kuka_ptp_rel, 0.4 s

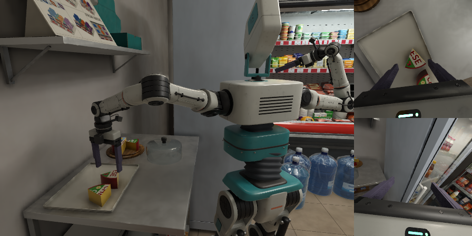R joints -10 76 95 127 -65 96 8, 296 -365 493, 88 32 -36, 40 -89 19, 128. L joints 59 126 -83 95 -71 70 -75, 147 668 93, 3 -2 -100, -67 -74 0, 103. Torso joints 393. Base. Camera -741 651 525, 92 -31 -25, -32 -95 -1

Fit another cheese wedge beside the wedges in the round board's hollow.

L: PTP_REL {A1 0.31, A2 1.61, A3 -1.45, A4 0.04, A5 -1.11, A6 -0.45, A7 0.46}
